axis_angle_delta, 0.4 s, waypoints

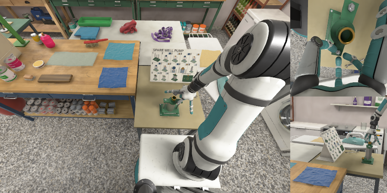R 448 -48 168, 7 19 -98, 79 -61 -6, 23, tips 0 -20 132, 113 -37 129, 12 16 133, -11 16 132, -109 -35 133. Base. Camera 12 189 887, 54 2 -84, 3 -100 0

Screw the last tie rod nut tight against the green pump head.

position: 0.0 -0.1 5.9; rotation: -0.95 0.31 -0.06 5.5; gripper: 5.7; thumb: 0.0 -1.7 0.7; index: 0.0 0.0 0.0; middle: 1.0 1.5 0.6; ring: -1.1 1.5 0.7; little: -0.4 -0.1 -0.4
base: 0.0 0.0 0.0
